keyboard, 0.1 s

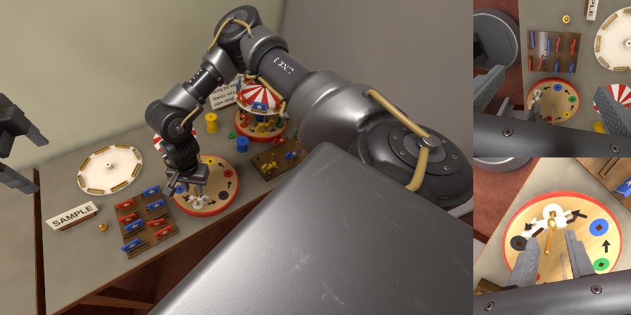R -138 603 329, -1 100 0, -99 -1 14, 32. L -393 334 241, 0 100 0, -36 0 93, 110. Base. Camera 757, 0 80 60, 100 0 0

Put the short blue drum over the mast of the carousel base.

R> r11
